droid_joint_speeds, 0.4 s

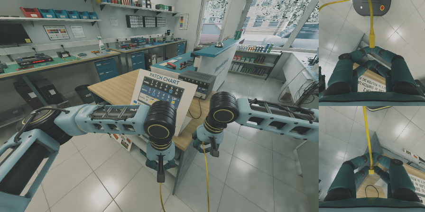R joints 104 54 -95 125 94 -89 -9, 402 -171 951, 10 -2 -99, 18 98 0, 0, tips 19 -4 129, 19 5 130, -19 10 130, -19 -13 131. L joints 90 20 -79 119 92 -100 10, 329 1 960, 5 0 -100, -1 100 0, 1, tips 19 9 130, 19 -8 130, -19 -5 130, -19 5 130. Torso joints 637. Base. Camera 140 0 1352, 80 2 -60, 2 -100 0

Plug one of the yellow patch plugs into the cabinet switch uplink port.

[0.00, 0.00, 0.00, 0.01, 0.00, 0.00, 0.00, 1.00, 0.000, 0.000, 0.000, 0.000, 0.000, 0.000, 0.000, 0.000, 0.000, 0.000, 0.000, 0.000, 0.00, 0.00, 0.00, 0.00, 0.00, 0.00, 0.01, 1.00, 0.000, 0.000, 0.000, 0.000, 0.000, 0.000, 0.000, 0.000, 0.000, 0.000, 0.000, 0.000, 0.000, -0.011, -0.066, 0.085]
